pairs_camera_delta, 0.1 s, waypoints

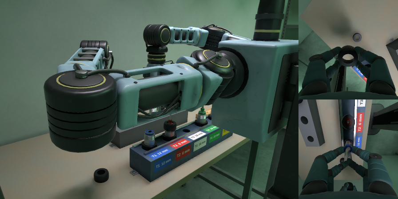R 21 5 769, -2 95 31, 66 24 -71, 12, tips 18 -15 130, 19 14 131, -19 5 128, -19 -6 128. L -146 89 643, -2 95 31, -6 -31 95, 28, tips 20 21 130, 19 -23 131, -19 -21 131, -19 21 130. Base. Camera 490, 2 -95 -31

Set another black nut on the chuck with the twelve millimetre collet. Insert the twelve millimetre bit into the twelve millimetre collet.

R: position x=+1 y=-1 z=+1 rotation rx=-0.2 ry=+0.4 rz=+0.3 grip=-12 thumb thumb_x=+0 thumb_y=+14 thumb_z=-7 index index_x=+0 index_y=-24 index_z=-12 middle middle_x=+0 middle_y=-14 middle_z=-8 ring ring_x=+0 ring_y=+13 ring_z=-8 | L: position x=+2 y=-1 z=+0 rotation rx=+0.0 ry=+0.7 rz=+0.4 grip=-15 thumb thumb_x=-2 thumb_y=-26 thumb_z=-12 index index_x=+3 index_y=+42 index_z=-26 middle middle_x=+3 middle_y=+42 middle_z=-27 ring ring_x=+3 ring_y=-41 ring_z=-25 | base forward=+0 left=+40 turn_left=+0.0
